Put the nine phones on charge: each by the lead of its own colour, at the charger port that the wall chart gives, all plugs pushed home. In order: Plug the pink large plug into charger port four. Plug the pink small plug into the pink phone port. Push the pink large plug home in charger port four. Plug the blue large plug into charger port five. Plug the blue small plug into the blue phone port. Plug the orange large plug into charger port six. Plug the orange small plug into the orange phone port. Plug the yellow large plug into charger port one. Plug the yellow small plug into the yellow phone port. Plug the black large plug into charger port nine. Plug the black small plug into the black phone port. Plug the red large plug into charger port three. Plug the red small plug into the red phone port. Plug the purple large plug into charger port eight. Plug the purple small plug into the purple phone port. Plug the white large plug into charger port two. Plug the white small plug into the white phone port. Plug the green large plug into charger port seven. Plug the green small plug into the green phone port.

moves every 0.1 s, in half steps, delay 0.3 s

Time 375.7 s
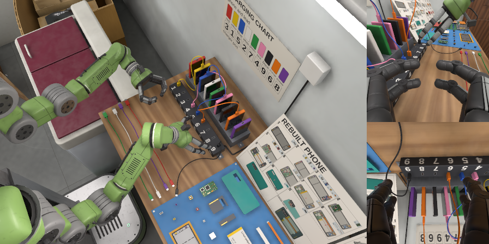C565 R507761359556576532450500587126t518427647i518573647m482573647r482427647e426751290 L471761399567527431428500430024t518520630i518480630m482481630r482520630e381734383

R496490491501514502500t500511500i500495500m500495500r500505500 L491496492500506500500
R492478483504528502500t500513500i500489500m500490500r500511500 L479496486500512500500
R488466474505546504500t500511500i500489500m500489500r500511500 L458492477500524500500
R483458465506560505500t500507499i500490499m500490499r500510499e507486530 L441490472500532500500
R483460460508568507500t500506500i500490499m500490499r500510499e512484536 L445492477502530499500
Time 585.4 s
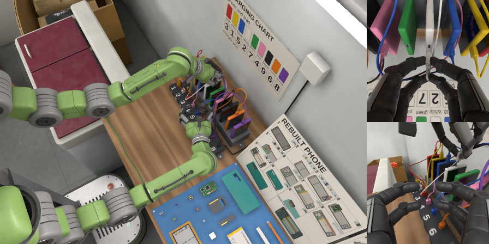C565 R506752384491524597600500509024t518480631i518520630m482520630r482480631e443735288 L527741414558576529451503587001t518508645i518491646m482498646r482507647e421720374

L499508498
L499512498
L497514500
L497518500
L497524500
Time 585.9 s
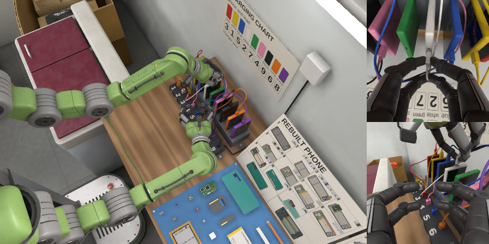C565 R506752384491524597600500509024t518480631i518520630m482520630r482480631e443735288 L527743414559576528451506587001t518508645i518491646m482498646r482507647e420721374

L497528500
L497530500
L498530501
hold
hold
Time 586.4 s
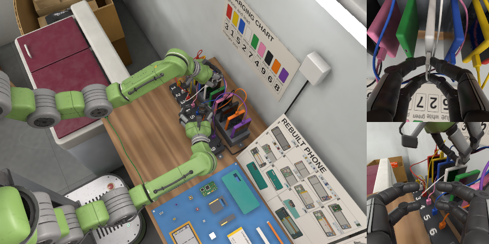C565 R506752384491524597600500509024t518480631i518520630m482520630r482480631e443735288 L527745414560575528451506587001t518508645i518491645m482498646r482507647e420722374

R501500492 L497514500i500540471m500541466r500457467
R501498484501500502500 L499506498t501480489i500531481m500531478r500467478
R501498482503500500500 L500502497502500503500t501496498i500511495m500507494r500489493
R502496479 L499500496505500504500t500507501i500494500m500488499r500507499
R503494470504500499500 L494500495502500503500t500508502i500492501m500485500r500510500
